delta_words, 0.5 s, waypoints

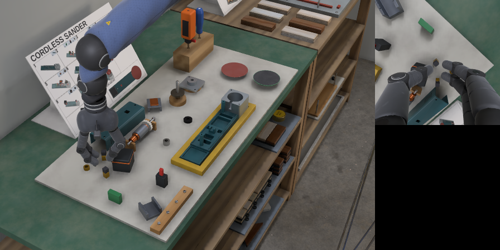R -250 1065 1166, -1 100 0, -100 -1 -7, 19, tips 0 -21 176, 15 20 178, -15 20 178. Base. Camera 1158, 0 63 77, 100 0 0

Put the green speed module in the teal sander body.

R left 4 up 8 away 11 tipaway 1 ccw 40 open 1t500500500i500500500m500500500 B500500500
